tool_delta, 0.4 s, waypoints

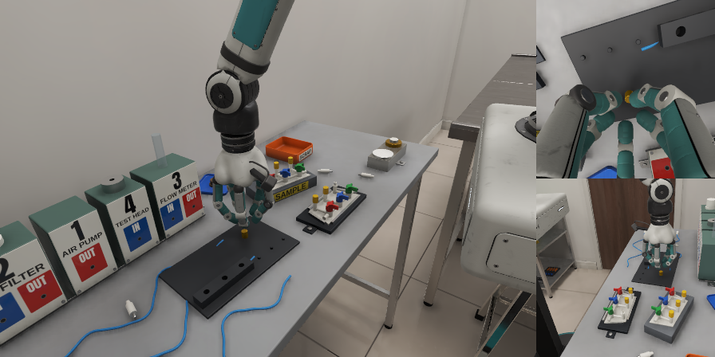R -63 389 554, 0 100 1, -93 0 37, 25, tips 0 -20 147, 20 -7 147, 12 17 147, -12 16 147, -19 -7 147. Camera 452, -2 49 87, 100 5 0

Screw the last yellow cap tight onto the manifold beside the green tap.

R502506541500500500501t500500501i500500500m500500500r500500500l500500500
